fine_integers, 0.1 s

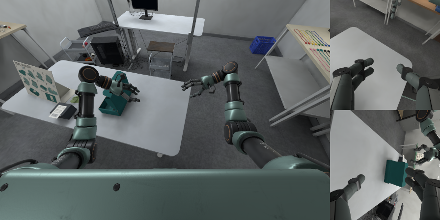R 567 -140 324, -11 82 -56, -7 55 83, 87, tips 0 -53 145, 12 52 147, -12 52 147. L 524 159 340, 10 -71 -70, -96 -26 13, 49, tips 0 34 146, 12 -33 147, -12 -32 147. Base. Head 0 57. Camera 124 -1 820, 54 0 -84, 0 -100 0
56719,-14049,32381,1807,-27084,-14424,8725,0,-5257,14538,1151,5172,14690,-1152,5183,14671,52448,15886,34007,20007,-14428,7256,4938,0,3398,14581,1152,-3251,14658,-1151,-3249,14695,0,0,0,-14,10005

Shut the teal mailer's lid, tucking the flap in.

56731,-14042,32375,1806,-27066,-14444,8727,0,-5250,14602,1151,5208,14688,-1152,5219,14668,52459,15886,34001,20000,-14425,7260,5006,0,3430,14614,1152,-3262,14661,-1151,-3280,14698,1467,6184,-351,-17,10005
